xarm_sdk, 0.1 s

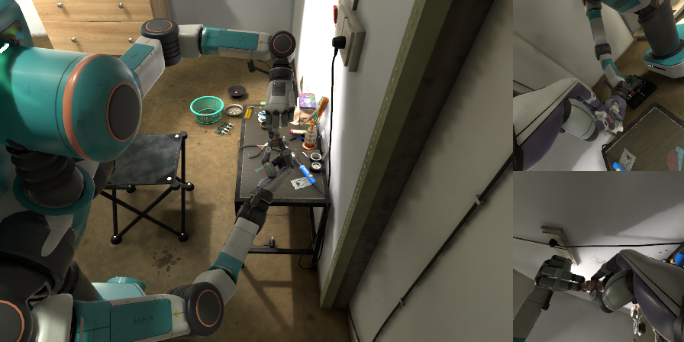R 520 393 602, -20 77 60, 97 26 0, 8, tips 14 36 121, 24 61 123, 4 55 121, -8 29 64, -17 31 56. L 517 401 640, 7 -16 -99, 13 98 -15, 10, tips 19 -34 122, 23 -60 122, 7 -58 122, -8 -28 64, -17 -31 56. Camera 486 -317 1223, -2 70 -72, 100 2 0
right.set_servo_cartesian([520.1, 392.6, 602.3, -0.1, -52.8, -75.0])
right.set_gripper_position(69)
right.move_thumb(14.2, 35.7, 120.9)
right.move_index(24.4, 61.4, 122.6)
right.move_middle(4.1, 55.3, 120.7)
right.move_ring(-7.7, 28.8, 63.9)
right.move_little(-17.1, 30.6, 56.4)
left.set_servo_cartesian([517.2, 400.7, 640.1, -171.5, 5.0, 173.2])
left.set_gripper_position(91)
left.move_thumb(18.7, -33.9, 121.8)
left.move_index(23.5, -60.0, 122.2)
left.move_middle(7.1, -57.7, 122.5)
left.move_ring(-7.7, -28.3, 64.1)
left.move_little(-17.2, -30.5, 56.5)

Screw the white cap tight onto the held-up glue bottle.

right.set_servo_cartesian([520.9, 391.7, 602.1, -0.1, -53.0, -74.9])
right.set_gripper_position(0)
right.move_thumb(22.5, 67.2, 103.0)
right.move_index(20.5, 42.7, 116.1)
right.move_middle(4.7, 43.6, 113.9)
right.move_ring(-8.7, 29.4, 63.1)
right.move_little(-16.8, 31.0, 57.5)
left.set_servo_cartesian([517.3, 401.0, 640.3, -171.5, 4.5, 175.3])
left.set_gripper_position(0)
left.move_thumb(11.1, -62.6, 107.2)
left.move_index(21.0, -44.3, 117.0)
left.move_middle(5.8, -45.1, 116.6)
left.move_ring(-7.9, -28.5, 63.9)
left.move_little(-16.7, -30.4, 56.9)
